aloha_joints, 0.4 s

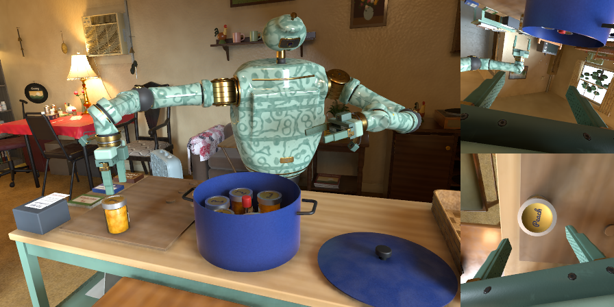R joints 107 86 -98 76 125 -108 -51, 412 -629 944, 0 0 -100, -97 24 0, 86. L joints 64 42 -61 115 120 -36 -34, 460 -16 1044, 9 -98 -16, 100 9 1, 96. Torso joints 278. Base. Camera 1352 -452 1282, -94 17 -28, 19 98 -5
[1.120, 0.728, -1.062, 2.010, 2.095, -0.629, -0.589, 0.88, 1.862, 1.500, -1.714, 1.329, 2.189, -1.880, -0.897, 0.78, 0.278, 0.000, 0.000, 0.000]

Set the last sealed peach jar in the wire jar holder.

[1.120, 0.728, -1.063, 2.010, 2.094, -0.629, -0.588, 0.88, 1.832, 1.523, -1.718, 1.309, 2.157, -1.825, -1.044, 0.78, 0.278, 0.000, 0.000, 0.000]
